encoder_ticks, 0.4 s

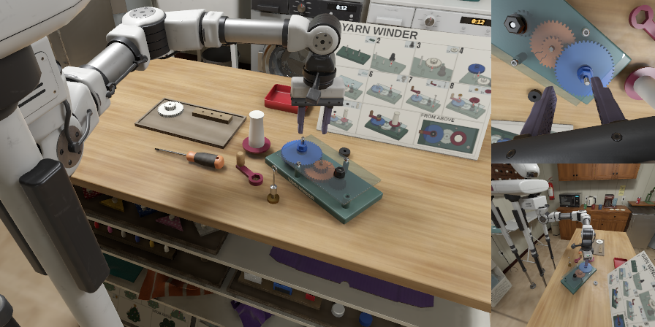R joints -12 93 88 93 87 92 79, 692 -309 946, 1 0 -100, -34 94 0, 44. Torso joints 656. Base. Camera -60 -451 1470, 71 29 -64, 37 -93 -1
1912,3110,3054,3103,3038,3090,2950,44,656,0,0,2048

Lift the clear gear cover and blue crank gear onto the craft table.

1881,3101,3052,3127,3046,3093,3434,44,656,0,0,2048
